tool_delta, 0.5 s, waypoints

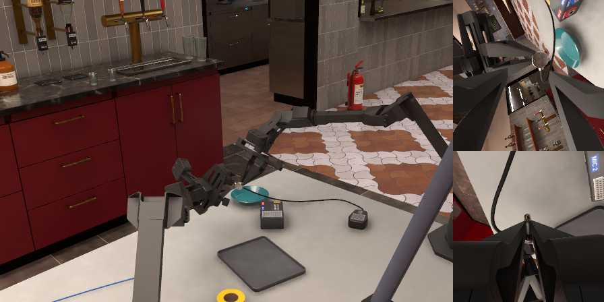R 24 599 1303, -55 77 -32, 78 33 -54, 5. L -13 581 1258, 56 18 81, -50 85 16, 44. Camera 724, -1 36 93, 100 4 0

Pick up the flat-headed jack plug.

R494502505501494492495 L502500505500500500501
